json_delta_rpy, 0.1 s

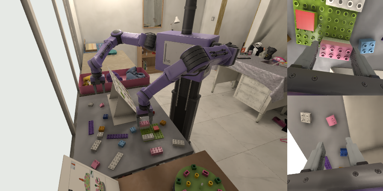R 441 -420 153, 0 0 -100, -82 58 0, 47. L 391 -36 43, 0 0 -100, 81 -58 0, 72. Base. Camera 904 400 667, -64 -56 -53, -65 76 0

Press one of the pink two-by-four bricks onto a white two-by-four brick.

{"left": {"rotation": {"roll": -0.2, "pitch": 0.1, "yaw": 0.0}, "grip": 0.82}}
